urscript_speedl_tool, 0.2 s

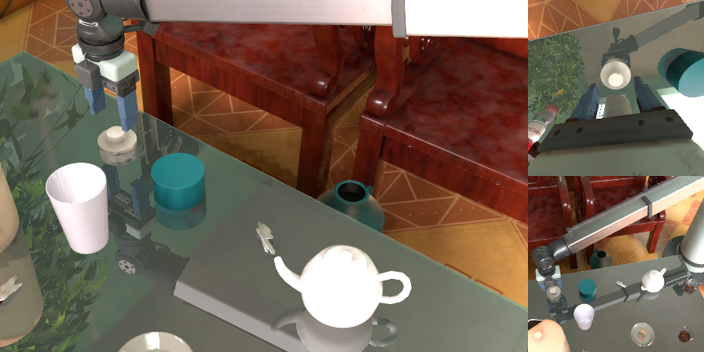R -230 694 877, 0 100 0, 81 0 -58, 62. Camera 1225, 2 69 73, 100 -3 0

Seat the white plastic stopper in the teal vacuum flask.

speedl(in_tool([0.000, 0.000, 0.098, 0.00, 0.00, 0.00]), a=5)
rq_move(87)
